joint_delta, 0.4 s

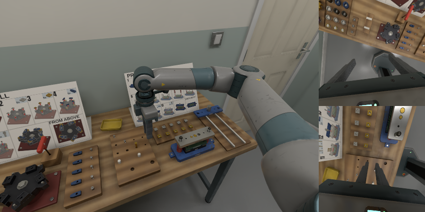R joints 87 38 -86 112 -91 93 -15, 556 -162 938, -1 -1 -100, -100 2 1, 25. L joints 113 76 -81 128 -65 110 -99, 391 402 1125, 0 0 -100, 41 -91 0, 128. Torso joints 682. Base. Camera 135 -33 1421, 73 -31 -61, -39 -92 0

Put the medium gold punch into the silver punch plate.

R481424478438468472514500 L501500500501501500501500 B500500500
